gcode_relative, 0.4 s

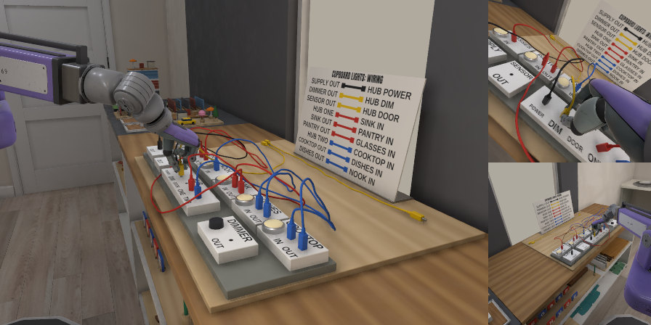R 476 -341 919, 0 18 -98, 100 0 0, 0, tips 16 39 122, 18 60 122, 7 33 70, -8 29 64, -17 30 56. Base. Camera 126 -1191 1212, 51 81 -30, 84 -54 -1

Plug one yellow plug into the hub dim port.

G91 G1 X0.3 Y-0.1 Z-5.1 A0.0 B0.0 C0.0 S0.1
